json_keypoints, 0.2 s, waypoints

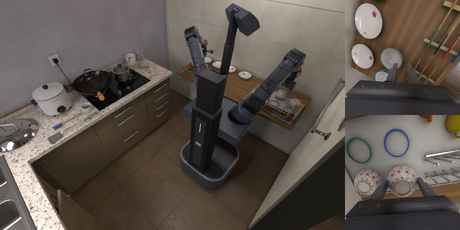R 533 -267 807, 0 0 -100, 13 99 0, 81. L 443 476 841, 22 4 -98, -92 -33 -22, 26. Base. Camera -914 -439 1782, 49 50 -72, 69 -73 -3
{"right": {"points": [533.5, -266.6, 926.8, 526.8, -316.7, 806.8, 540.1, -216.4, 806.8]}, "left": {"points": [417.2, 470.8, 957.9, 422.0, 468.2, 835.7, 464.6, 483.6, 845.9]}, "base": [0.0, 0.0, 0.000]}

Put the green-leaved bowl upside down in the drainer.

{"right": {"points": [533.1, -265.9, 927.6, 527.1, -312.3, 807.5, 539.5, -219.0, 807.7]}, "left": {"points": [419.6, 469.4, 946.8, 423.8, 470.2, 824.7, 466.4, 485.5, 835.0]}, "base": [-0.1, 0.1, 0.000]}
